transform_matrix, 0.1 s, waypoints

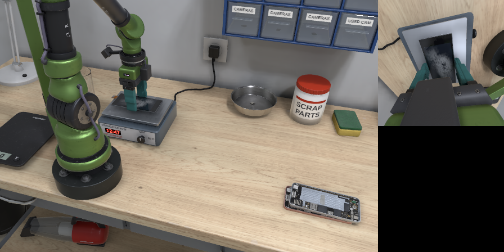R 196 141 95, 0 0 -100, -71 -71 0, 65. Camera -86 -697 656, 38 70 -60, 88 -47 1
matrix: 0.708 -0.706 -0.002 0.196 -0.706 -0.708 -0.001 0.141 -0.001 0.002 -1.000 0.095; gripper: 0.065

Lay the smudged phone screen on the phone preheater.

matrix: 0.710 -0.704 0.001 0.196 -0.704 -0.710 0.000 0.141 0.001 -0.001 -1.000 0.086; gripper: 0.062
